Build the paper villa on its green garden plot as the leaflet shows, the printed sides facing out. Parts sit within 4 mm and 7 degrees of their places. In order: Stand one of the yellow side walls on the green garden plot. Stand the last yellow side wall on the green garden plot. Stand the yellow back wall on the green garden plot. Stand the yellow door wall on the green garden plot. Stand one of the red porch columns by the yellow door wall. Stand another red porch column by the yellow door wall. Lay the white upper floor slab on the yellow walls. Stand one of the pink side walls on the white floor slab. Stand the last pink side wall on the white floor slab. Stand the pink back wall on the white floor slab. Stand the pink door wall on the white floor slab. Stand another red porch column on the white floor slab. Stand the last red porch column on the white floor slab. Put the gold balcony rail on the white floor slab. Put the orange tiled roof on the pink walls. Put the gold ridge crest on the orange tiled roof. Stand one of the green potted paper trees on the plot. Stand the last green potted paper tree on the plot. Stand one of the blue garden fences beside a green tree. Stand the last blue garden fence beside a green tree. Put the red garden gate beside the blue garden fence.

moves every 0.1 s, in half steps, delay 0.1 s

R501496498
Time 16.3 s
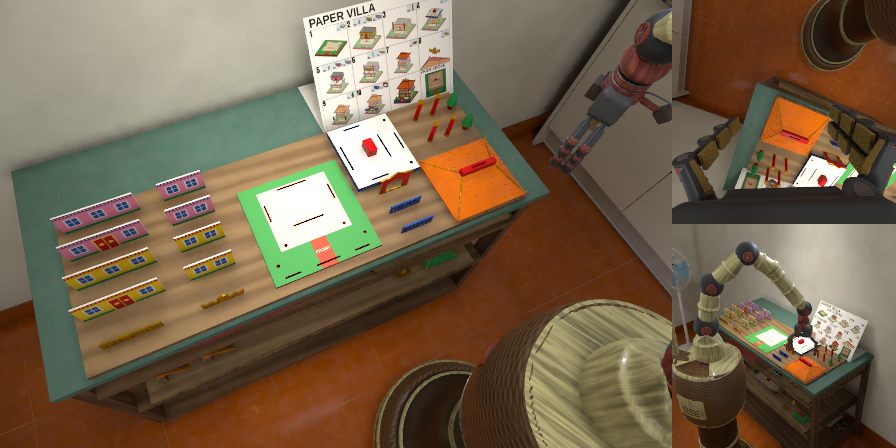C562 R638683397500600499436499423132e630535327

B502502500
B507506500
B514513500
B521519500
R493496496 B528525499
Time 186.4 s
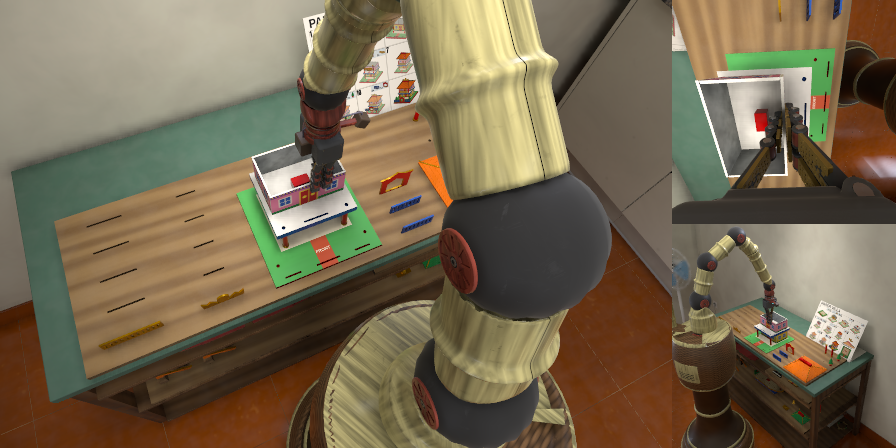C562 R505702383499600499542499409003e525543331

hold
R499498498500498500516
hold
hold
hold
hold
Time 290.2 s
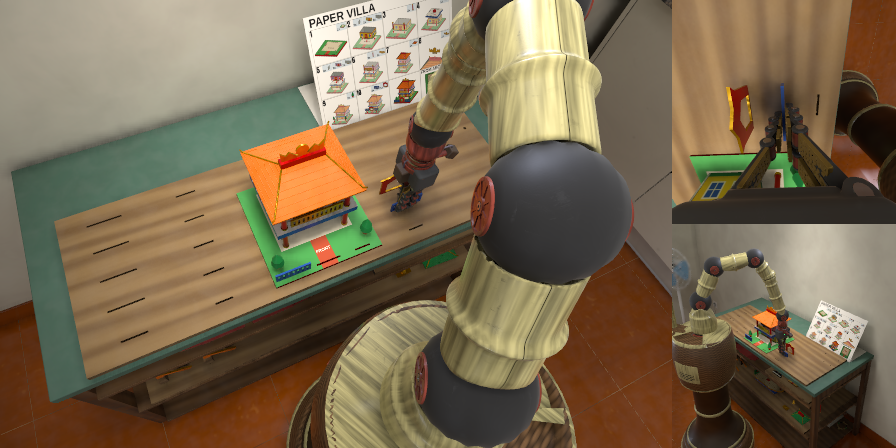C562 R557733390500600499543499410003e554567349

R487458435
R465462423
R443470419
R425480422
R416486429
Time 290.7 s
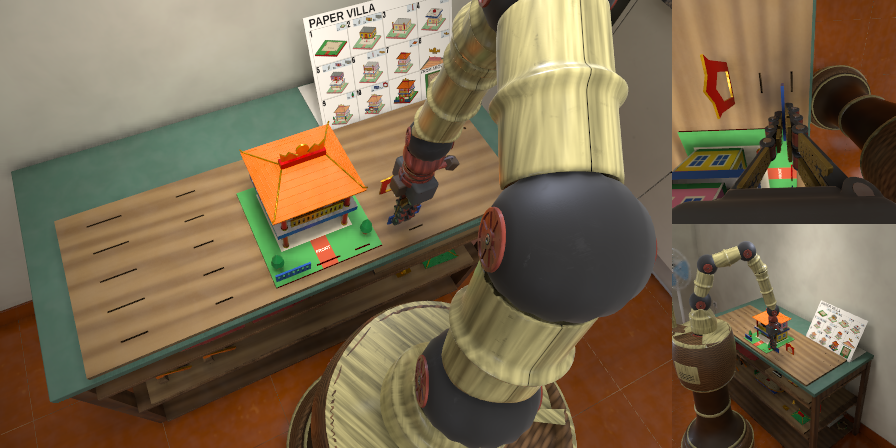C562 R551724375500600500542500409003e550556339

R418500441
R426512455
R445526477
R464534492
R484534501
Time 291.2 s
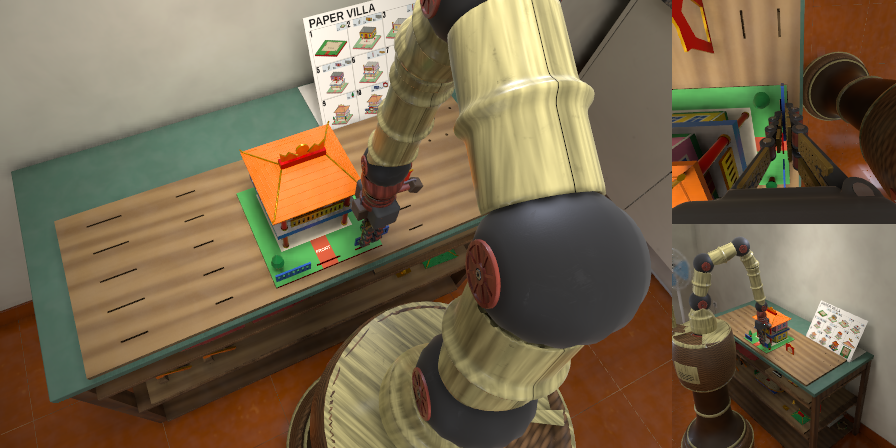C562 R532725362501600499543499410003e537555335

R494526500
R499512498
hold
R501496498500500500500
hold
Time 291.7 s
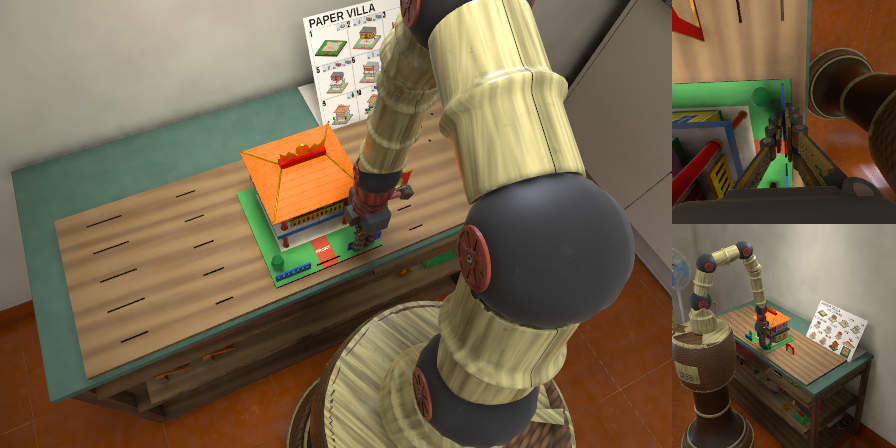C562 R530731362500600499543499409003e535560338

hold
hold
hold
R499498496
R497500497
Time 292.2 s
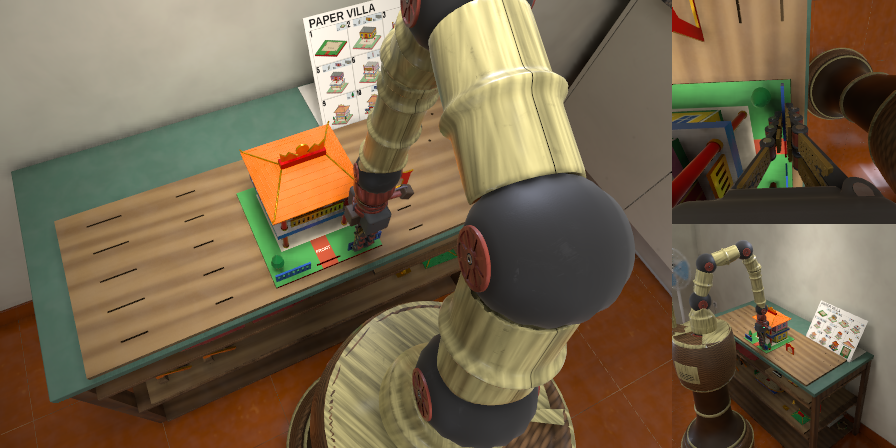C562 R530731362500600499542499409003e535560339

R497502497
R499504498
R501504498
R501506498
R501506498
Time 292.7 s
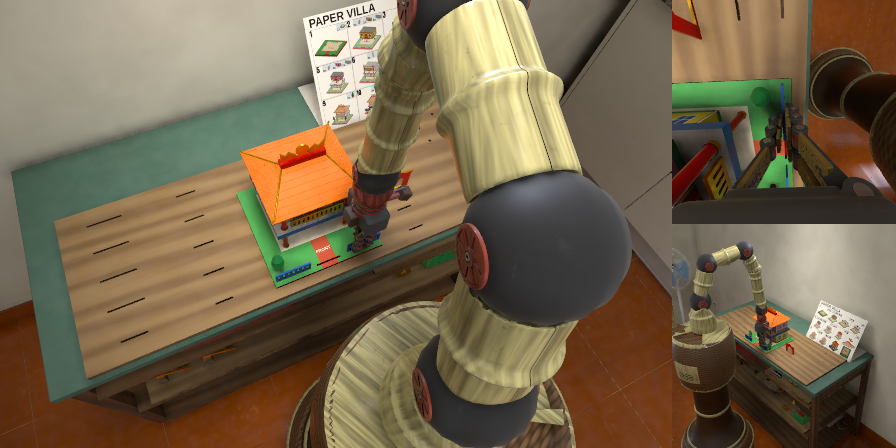C562 R530733362500600499543499409003e535561339

R499508498
R499508498
R499506498
R501502498
hold
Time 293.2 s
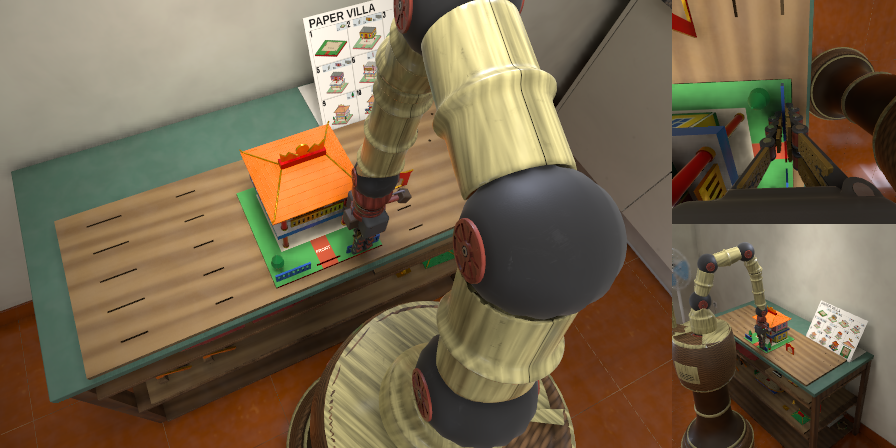C562 R530735362500600498542499409003e535563341

hold
R499498498500500500516
hold
hold
hold
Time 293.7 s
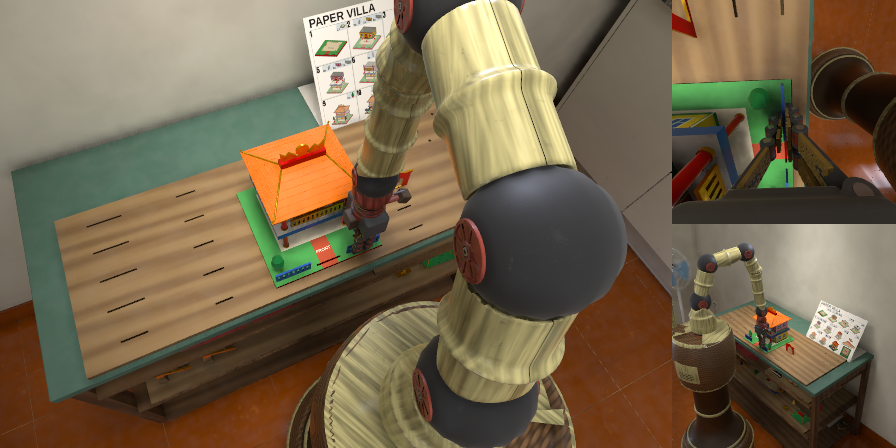C562 R530735362500600499542499409003e535564341

hold
hold
hold
hold
hold
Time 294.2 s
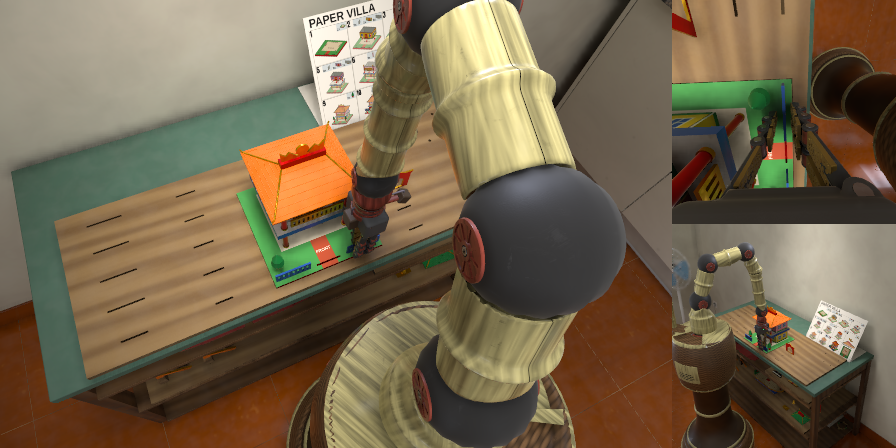C562 R530735362500600499543499410022e535564341

hold
R501486498500500500506
R501472498
R501458496
R504454493
R512454484
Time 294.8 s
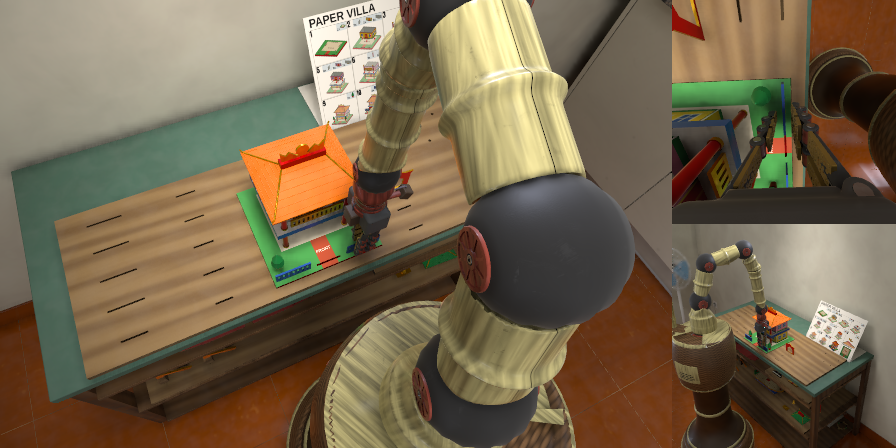C562 R530730362500600499543499409026e535560338

R524454482
R535456500
R543456525
R547462559
R547466582
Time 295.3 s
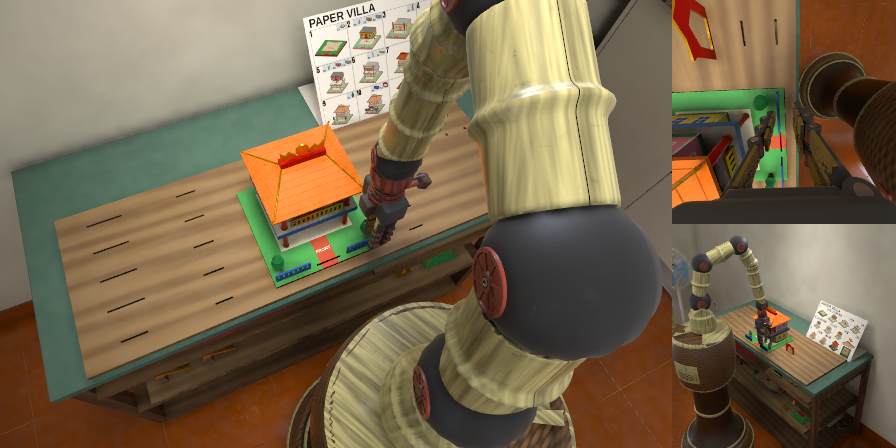C562 R538719363500600499543499410028e541551332

R545472597
R545474602
R543476602
R542480600
R536492594
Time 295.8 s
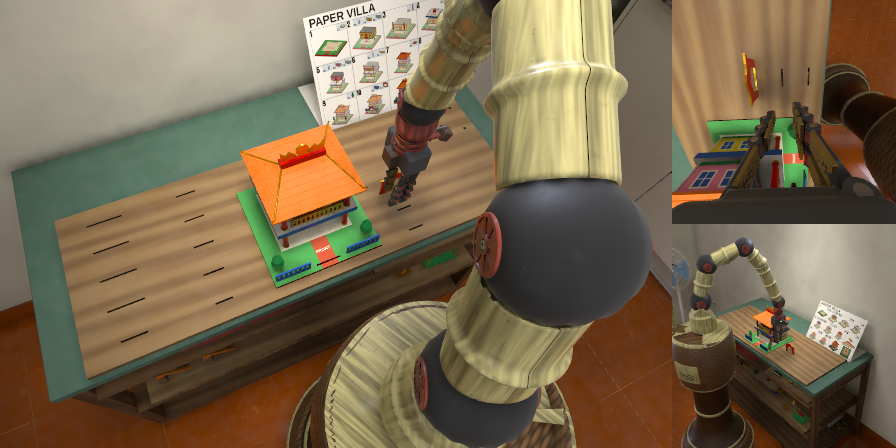C562 R548713388499600498543498410028e548552337

R526508582
R511526559
R502538535504500499500
R498546513
R498548501
